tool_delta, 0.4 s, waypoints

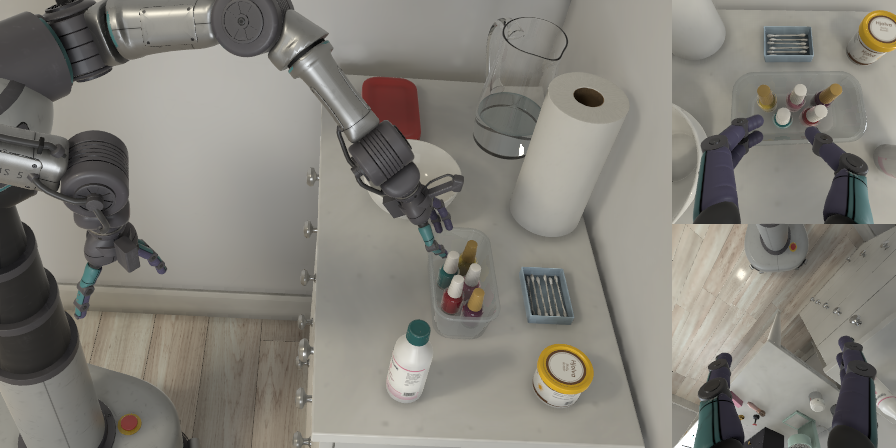R -187 706 528, 0 100 0, 71 0 70, 83, tips 0 -50 96, 8 49 97, -8 49 97. L 199 798 699, 57 82 -6, -11 1 -99, 34, tips 0 23 96, 8 -22 97, -8 -22 96. Camera 899, 5 74 67, 100 -7 0

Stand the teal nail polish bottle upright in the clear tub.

R500500500 L489499431500500500504t500502500i500498500m500498500
